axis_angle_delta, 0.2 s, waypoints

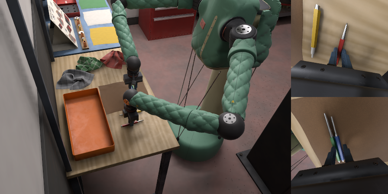R 630 63 876, 0 0 -100, 100 0 0, 24. L 712 312 866, 0 0 -100, -7 100 0, 14. Base. Camera 966 1176 2011, -25 -65 -72, -95 31 5

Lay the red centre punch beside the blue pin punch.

right position: 0.0 0.0 0.0; rotation: 0.48 -0.87 -0.11 0.1
left position: 0.0 0.0 -0.1; gripper: 0.9
base: 0.0 0.0 0.0
